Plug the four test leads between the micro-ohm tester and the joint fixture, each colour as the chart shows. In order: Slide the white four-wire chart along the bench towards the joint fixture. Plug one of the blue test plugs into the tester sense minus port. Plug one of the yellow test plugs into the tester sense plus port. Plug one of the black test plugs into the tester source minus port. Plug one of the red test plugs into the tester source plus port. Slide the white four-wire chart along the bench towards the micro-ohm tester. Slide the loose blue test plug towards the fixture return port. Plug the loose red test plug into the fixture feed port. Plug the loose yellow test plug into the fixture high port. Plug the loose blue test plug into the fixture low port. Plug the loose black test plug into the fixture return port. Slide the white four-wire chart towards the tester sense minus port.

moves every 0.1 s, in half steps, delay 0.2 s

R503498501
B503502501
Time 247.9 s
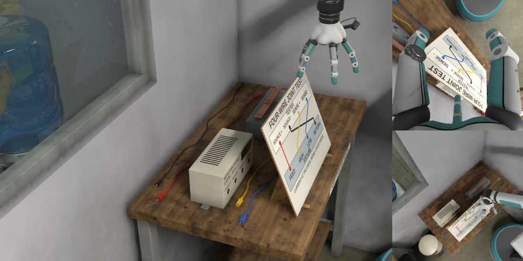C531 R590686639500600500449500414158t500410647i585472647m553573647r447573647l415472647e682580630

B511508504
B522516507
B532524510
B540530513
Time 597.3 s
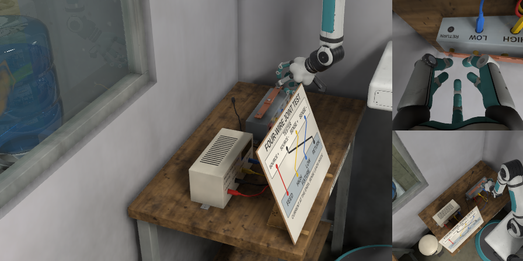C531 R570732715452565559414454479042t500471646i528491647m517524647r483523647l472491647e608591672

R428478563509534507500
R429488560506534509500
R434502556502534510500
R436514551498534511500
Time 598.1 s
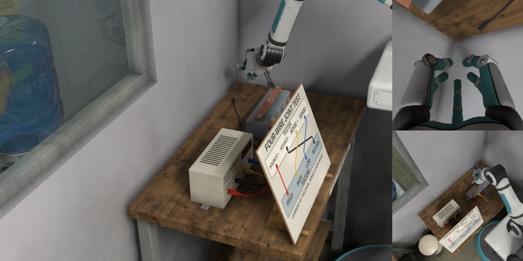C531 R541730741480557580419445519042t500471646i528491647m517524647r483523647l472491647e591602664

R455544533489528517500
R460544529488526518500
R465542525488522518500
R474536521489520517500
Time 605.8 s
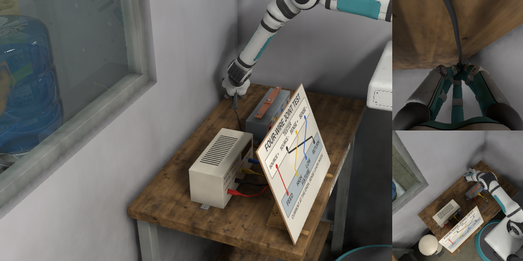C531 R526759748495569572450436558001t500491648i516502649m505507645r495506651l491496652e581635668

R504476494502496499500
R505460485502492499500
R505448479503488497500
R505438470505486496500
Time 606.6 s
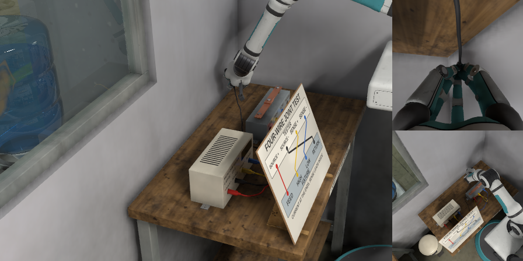C531 R527742739487566574440435547001t500491648i517502650m506506645r495506651l491496652e583618664

R505466425502476493500t500514492i475501487m492490493r514482488l524509487
R505474421500474496500t500515491i474501485m491489491r515480486l526509485
R505478419499474496500t500516490i472502484m490488490r516479485l527510484
R505480419498474494500
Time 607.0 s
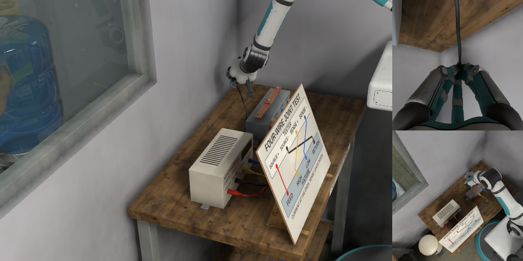C531 R527733723476566571429438533000t500491648i516502650m506506645r496506650l492496651e585604656

R505480419499474496500
R505480419499474496500t500515491i474501485m491489491r514481486l525510485
R505480419499472496500t500516490i472502484m490488490r515479485l527510484
R507480418499472498500t500514491i474501485m491490491r514482487l524509486
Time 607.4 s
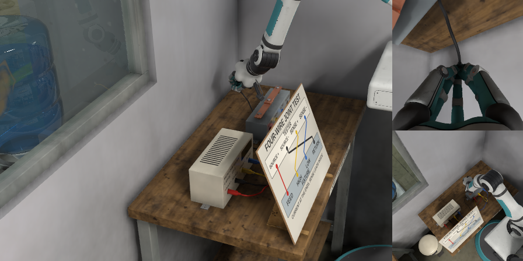C531 R527729705464567565422440519000t500491648i516502650m506506645r496505650l492496651e588595649

R508480422499472498500t500516490i473502484m490489490r515480486l526510484
R513482428499470498500i472502483m490488490l527511484
R518486437501470497500
R525490447501470497500
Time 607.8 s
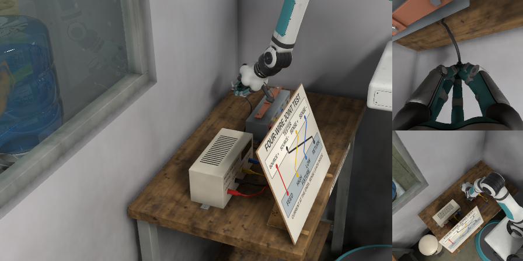C531 R527725686453568555418442502000t500491648i516502650m506505645r496505650l492496651e591587641

R530492456503470497500t500515492i475501486m491491492r513482488l524509487
R537492464503470497500t500513492i476501487m492492493r512484489l522509488
R543496468502470495500t500513493i477500488m493493494r511485490l521508489
R547496473503470497500t500511494i480500490m495495496r510487492l518507491
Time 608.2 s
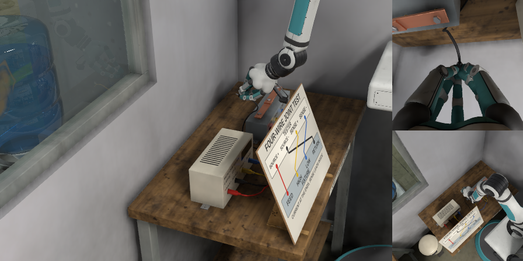C531 R532723675443569545419445482000t500491648i516502650m506505645r496505650l492496651e595583638

R553500477501470497500t500509495i482499491m496496497r508489493l516507492
R558502484499470498500
R565506490497472499500t500510494i481499490m495495496r509488492l517507491
R565514502496474501500t500512494i479500489m494494495r510486491l519508490
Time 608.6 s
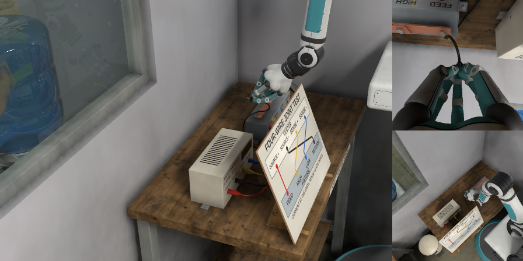C531 R542723668436570532423447463000t500491648i517501650m506506645r496505650l491496651e599579640

R564524520493478503500t500510495i481499492m495496497r508489494l516507492
R563530535490486502500t500511494i480500490m494495496r510487492l519508490
R565526545492494501500t500512493i478501489m493494495r511486491l521509489
R567520551493502498500t500510495i481500491m495496497r508489493l517507492
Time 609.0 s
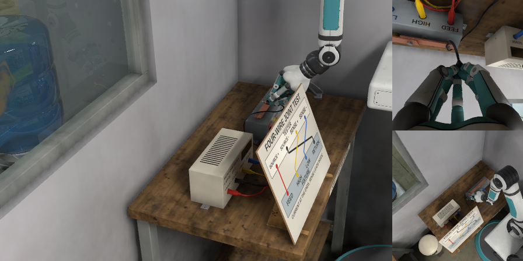C531 R556727669431570518431445452000t500491648i517501650m506505645r496505650l491495652e604581652

R566514554494510496500t500511494i479500490m494495496r510487492l519508491
R565510556496514495500t500512493i478501488m493493494r511485490l521508489
R565508556499516496500t500513492i477501488r512484490l522509488
R559512558499516496500
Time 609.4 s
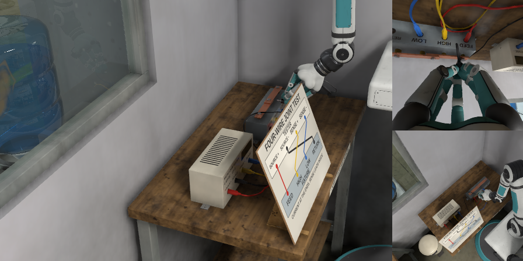C531 R570732680433572516429444457000t500491648i517501650m506505645r496505650l491496652e612584668

R552516561499516496500
R545522566500514496500
R537526572501510497500
R528532571501508497500
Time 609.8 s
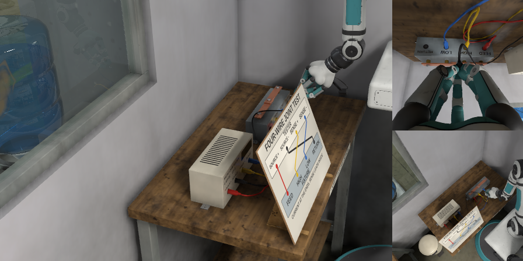C531 R583735694437574523424445467000t500491648i517501650m506505645r496505650l491496651e622586677

R521536569501506497500
R512534564502504499500i476501487m492492493r512484489l523509487
R507532555i477501488m493493494r512485490l522509488
R503526542
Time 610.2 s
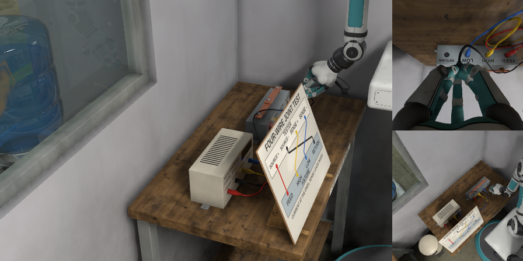C531 R588742709439575527421446470000t500491648i517501650m506505645r496505650l491496652e628593686

R501518530
R500510517
hold
R502500499
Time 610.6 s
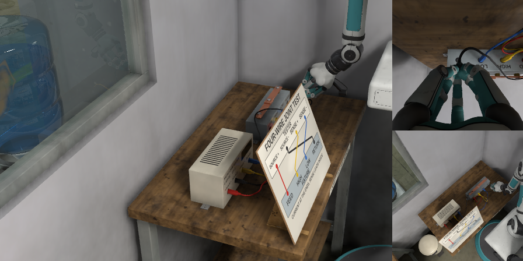C531 R589748718439574527421446471000t500491648i517501650m506505645r496504650l491495652e630600691

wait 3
R501498497
R500498496
hold
hold
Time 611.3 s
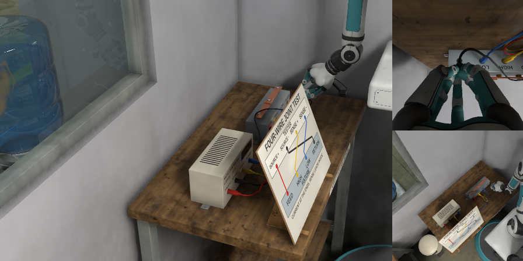C531 R589748719439574527421446471000t500491648i517501650m506505645r496504650l491495652e630600691

hold
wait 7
R498510501499502496500
R494522502496504495500
R490528502493506494500
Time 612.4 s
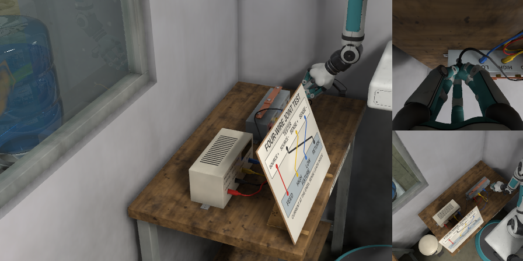C531 R588749719440575527420447471000t500491648i517501650m506505645r496504650l491495652e629601691

R489528504493506494500
R487522505494504496500
R489514504497504497500
R494504500
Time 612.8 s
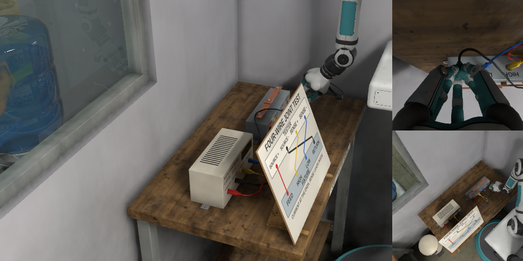C531 R586756720444579526417449477000t500491648i517501650m506505645r496504650l491495652e625605693

hold
R502498499
hold
hold
hold
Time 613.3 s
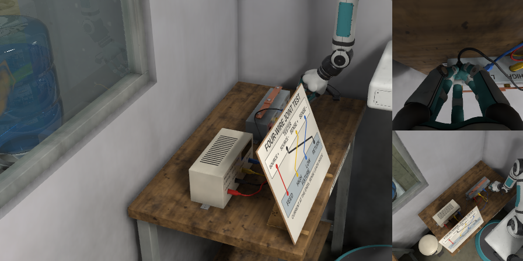C531 R585757720445579526417449478000t500491648i517501650m506505645r496505650l491495652e624606692

R500498500
R496496501498502501500
R494496502496504501500
R496498501
R497500499
R497498499t500513493
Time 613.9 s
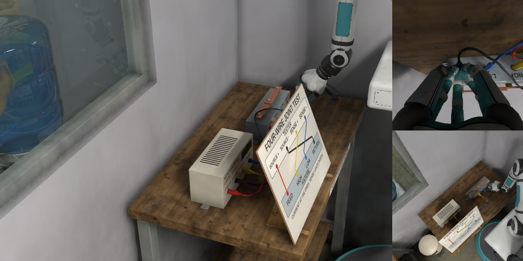C531 R584756721445579526417448480000t500491648i517501650m506505645r496505650l491496652e624606692

R498498501
R498498501
R498498501
R496498501
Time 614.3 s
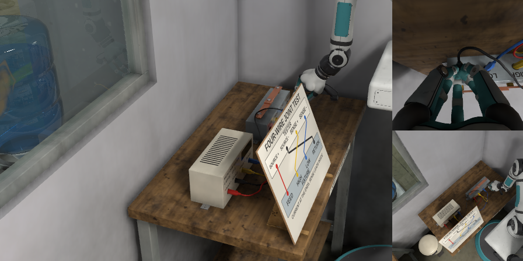C531 R583757721445579525417448481000t500491648i517501650m506505645r496504650l491496652e623606692

Rt500514492i476501487m492492493r512484489
Rt500515491i474502486m491491492r513482488l525510486
R498498501t500516490i472502484m490489491r515481486l527510484
Ri472503483m490489490r515480485l528511483
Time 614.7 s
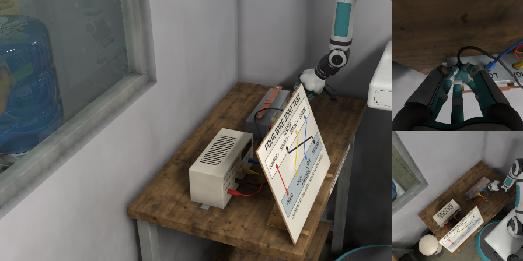C531 R583757721445580525417448481000t500491648i517501650m506505645r496504650l491495652e623606692

Rt500517490
hold
hold
hold
R497498499500500500500
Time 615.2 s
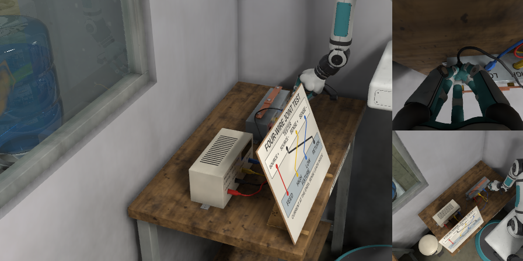C531 R583757721445580525417448481000t500491648i517501650m506505645r496505650l492496651e623606692

R499496498499502498500
R500496500497502497500
hold
R498498501500500500500
R496498501
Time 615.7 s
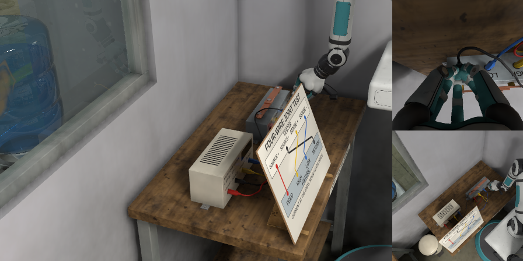C531 R582756721446581525416449482000t500491648i517501650m506505645r496505650l492496651e623605691

hold
R494498502
R493500503
R493500503
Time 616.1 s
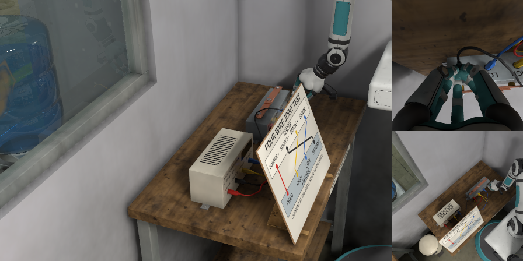C531 R582756721447581524415450482000t500491648i516501650m506505645r496505650l491496651e622605691

R494498502
R496498501
hold
hold
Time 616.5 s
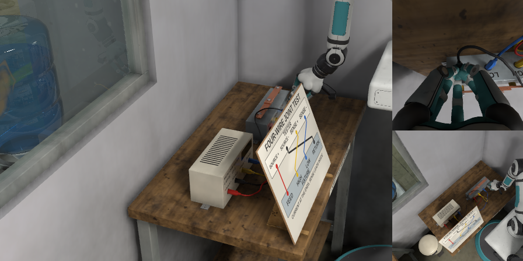C531 R581756722447581524415450482000t500491648i517501650m506505645r496505650l492496651e622605691

R498498501i473505484r515480486l527510484
R500498500t500509493i480502488m494495494r510487491l518507489
R502498499500500500500t500494498i495498494m502505499r498504498l499501497
Rt500487499i504492497m507512502r491513498l488497497
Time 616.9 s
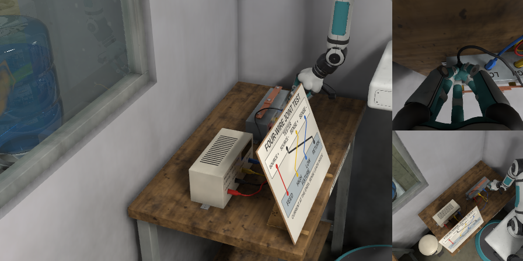C531 R581756722447581524415450482000t500491648i517501650m506505645r496505650l491496651e622605691

Rt500486501i505492498m507512503r494509496l488498496
R501498497t500490500i505495499r492512498l489498497
R500494500t500495500i504495500r492512500
R498494501t500499499i502497500m501502500r491512502l497499499
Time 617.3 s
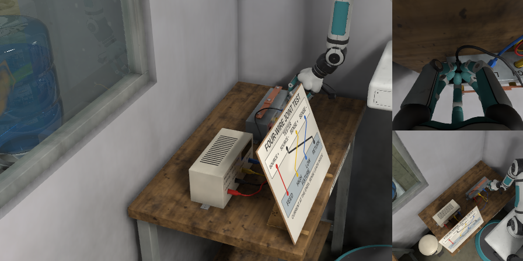C531 R581756722447581524415450482016t500480647i519496647m511514646r493509646l485494648e622605691

R494494502i500498500r491513503
R494494502t500501500i499500500r491512505
R502494499507496506500r491514506
R508498493511494513500r490514507
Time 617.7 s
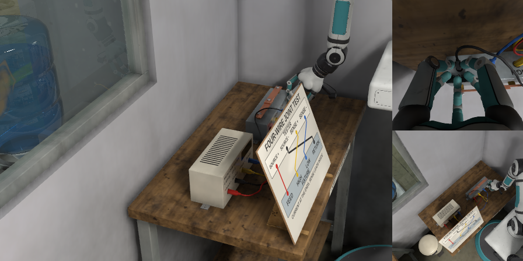C531 R582756721447581524415450482026t500476646i523492646m513518646r490513642l478493647e622604691

R515504490512494515500r491513506
R517510489512494515500r493512505
R514520492512494515500r496508504
R509524494511496513500t500501500i499501500m499499500r500502501l501500500
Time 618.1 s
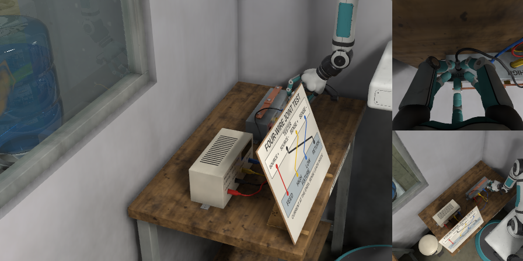C531 R583755720440576527420445476032t500477646i522492646m513518646r484521646l478493646e625607693

R503516497t500505500i496502500m497496500r505493498l504501500
R501506497r507490497
R501502497t500505500i496501500m497496500r506491498l504502500
R503502497t500505500i495501500m497496500r504494499l505502500
